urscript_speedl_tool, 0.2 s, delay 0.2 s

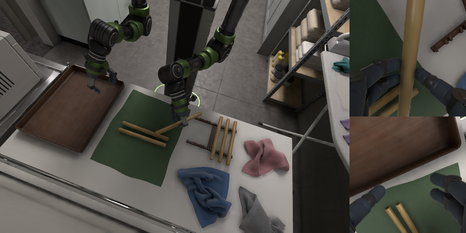R -258 629 494, 0 100 0, 63 0 78, 60, tips 0 -39 145, 12 38 147, -12 38 147. L 85 690 354, 10 98 -18, 47 -21 -86, 15, tips 0 17 145, 12 -16 147, -12 -16 147. Base. Camera 1628, 8 87 48, 100 -9 0

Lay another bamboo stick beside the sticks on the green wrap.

speedl(in_tool([0.000, 0.000, 0.000, 0.00, 0.00, 0.00]), a=5) # right
rq_move(134) # right
set_thumb([0.000, 0.000, 0.000]) # right
set_index([0.000, 0.000, 0.000]) # right
set_middle([0.000, 0.000, 0.000]) # right
speedl(in_tool([-0.103, -0.052, 0.004, -0.03, -0.11, 0.61]), a=5) # left
rq_move(253) # left
set_thumb([0.000, 0.000, 0.000]) # left
set_index([0.000, 0.000, 0.000]) # left
set_middle([0.000, 0.000, 0.000]) # left
set_base([0.000, 0.000, 0.00])
